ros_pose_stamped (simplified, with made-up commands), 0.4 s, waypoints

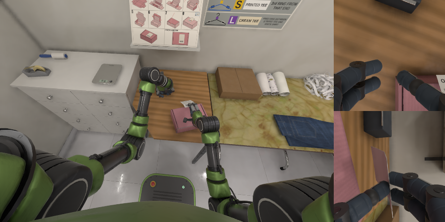R 562 -103 899, 92 27 -27, 26 8 96, 0, tips 0 -7 144, 12 6 146, -12 6 146. L 624 64 927, 26 3 -97, 23 -97 3, 18, tips 0 18 145, 12 -17 146, -12 -18 146. Base. Camera 103 6 1532, 54 5 -84, 9 -100 0
right_pose: {position: {x: 0.5621, y: -0.1030, z: 0.8988}, orientation: {x: 0.478, y: 0.639, z: 0.482, w: 0.361}}
right_gripper: {position: 0.0000}
right_thumb: {thumb_x: 0.0000, thumb_y: -0.0069, thumb_z: 0.1441}
right_index: {index_x: 0.0115, index_y: 0.0060, index_z: 0.1463}
right_middle: {middle_x: -0.0115, middle_y: 0.0060, middle_z: 0.1464}
left_pose: {position: {x: 0.6239, y: 0.0638, z: 0.9268}, orientation: {x: -0.984, y: -0.117, z: -0.132, w: 0.001}}
left_gripper: {position: 0.0184}
left_thumb: {thumb_x: 0.0000, thumb_y: 0.0181, thumb_z: 0.1451}
left_index: {index_x: 0.0115, index_y: -0.0172, index_z: 0.1464}
left_middle: {middle_x: -0.0115, middle_y: -0.0175, middle_z: 0.1462}
base: {forward: 0.0000, left: 0.0000, turn_left: 0.000}

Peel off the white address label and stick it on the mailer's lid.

right_pose: {position: {x: 0.5418, y: -0.1314, z: 0.8951}, orientation: {x: 0.466, y: 0.648, z: 0.489, w: 0.352}}
right_thumb: {thumb_x: 0.0000, thumb_y: -0.0004, thumb_z: 0.1411}
right_index: {index_x: 0.0115, index_y: -0.0005, index_z: 0.1432}
right_middle: {middle_x: -0.0115, middle_y: -0.0007, middle_z: 0.1432}
left_pose: {position: {x: 0.6102, y: 0.0096, z: 0.9122}, orientation: {x: -0.987, y: -0.142, z: -0.072, w: -0.001}}
left_gripper: {position: 0.0220}
left_thumb: {thumb_x: 0.0000, thumb_y: 0.0203, thumb_z: 0.1458}
left_index: {index_x: 0.0115, index_y: -0.0190, index_z: 0.1469}
left_middle: {middle_x: -0.0115, middle_y: -0.0193, middle_z: 0.1466}
